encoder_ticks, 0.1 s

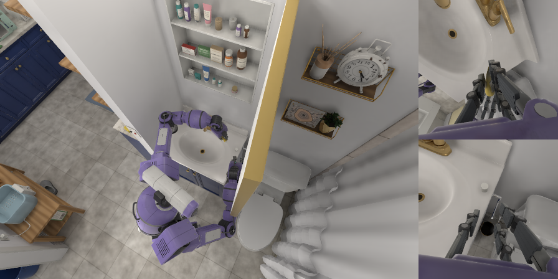R joints 64 16 -46 92 -144 67 10, 575 220 909, 36 55 -76, 84 -55 0, 42. L joints 41 87 -13 109 -95 88 145, 517 392 1048, 16 -3 -99, 90 41 14, 16. Torso joints 485. Camera 291 -248 2448, 8 42 -90, 95 -30 -6
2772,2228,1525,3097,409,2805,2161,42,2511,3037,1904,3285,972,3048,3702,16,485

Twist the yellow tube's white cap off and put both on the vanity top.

2680,2330,1555,3220,436,2731,2120,42,2590,2968,1822,3214,885,3073,3743,11,485
